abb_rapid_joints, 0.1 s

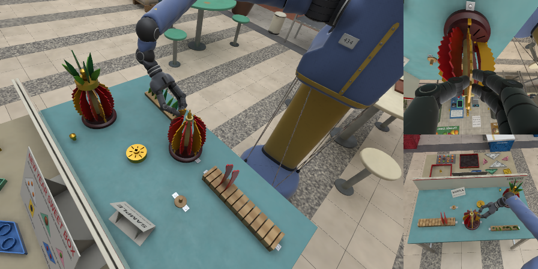R joints 88 67 -103 85 -56 47 -60, 753 -439 207, -3 76 -65, -100 2 7, 0, tips 0 -12 176, 15 9 178, -15 9 178. Torso joints 795. Base. Camera 1217 12 813, -55 -36 -76, -67 74 13
MoveAbsJ [88.2,66.6,-103.4,84.9,-56.4,47.3,-60.4], vmax, fine, tool0;
g_MoveTo 0.0;
Set_thumb [0.0,-12.3,175.8];
Set_index [15.2,9.5,177.7];
Set_middle [-15.2,9.3,177.5];
Set_torso [795.2];
Set_base [0.0,0.0,0.0];

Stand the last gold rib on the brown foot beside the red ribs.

MoveAbsJ [88.4,65.9,-104.2,84.1,-57.3,48.1,-62.3], vmax, fine, tool0;
Set_thumb [0.0,-2.4,171.5];
Set_index [15.2,2.1,174.8];
Set_middle [-15.2,2.5,174.4];
